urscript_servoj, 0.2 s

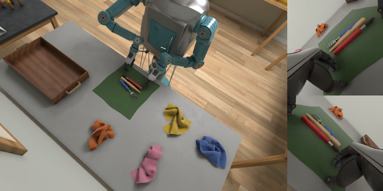R joints 55 36 -103 130 2 -93 100, 331 -103 816, 3 0 -100, 100 1 3, 34, tips 15 22 124, 21 71 125, 4 72 125. L joints -7 12 -36 130 -22 -81 36, 335 105 815, 3 0 -100, -100 0 -3, 35, tips 15 -21 124, 21 -72 126, 4 -72 125. Torso joints 326. Base. Camera 949 357 1792, -44 -20 -87, -60 79 12
servoj([0.9580, 0.6255, -1.7920, 2.2733, 0.0341, -1.6234, 1.7495]) # right
rq_move(164) # right
set_thumb([0.015, 0.022, 0.124]) # right
set_index([0.021, 0.071, 0.125]) # right
set_middle([0.004, 0.072, 0.125]) # right
servoj([-0.1200, 0.2107, -0.6317, 2.2654, -0.3767, -1.4074, 0.6279]) # left
rq_move(161) # left
set_thumb([0.015, -0.021, 0.124]) # left
set_index([0.021, -0.072, 0.126]) # left
set_middle([0.004, -0.072, 0.125]) # left
set_torso([0.326])
set_base([0.000, 0.000, 0.0000])

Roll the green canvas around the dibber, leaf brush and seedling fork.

servoj([0.9594, 0.6253, -1.7903, 2.2626, 0.0331, -1.6158, 1.7474]) # right
rq_move(236) # right
set_thumb([0.017, 0.045, 0.118]) # right
set_index([0.020, 0.056, 0.121]) # right
set_middle([0.005, 0.064, 0.123]) # right
servoj([-0.1149, 0.2102, -0.6285, 2.2565, -0.3740, -1.4018, 0.6278]) # left
rq_move(222) # left
set_thumb([0.017, -0.042, 0.119]) # left
set_index([0.021, -0.058, 0.122]) # left
set_middle([0.004, -0.066, 0.123]) # left
